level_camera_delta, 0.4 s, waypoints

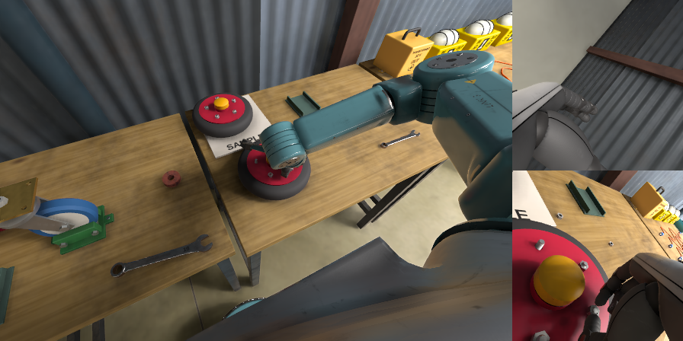R 100 478 352, 0 100 0, 62 0 79, 6, tips 18 31 107, 18 62 108, 7 43 74. L -552 -97 72, -34 -2 94, 91 26 34, 96, tips 15 12 123, 21 -106 124, 4 -106 125. Base. Head -25 54. Camera 534, 0 81 59, 100 0 0

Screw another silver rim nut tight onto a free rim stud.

R500500502500441500501t500501500i499500500m500499499 L500500500 B500500500
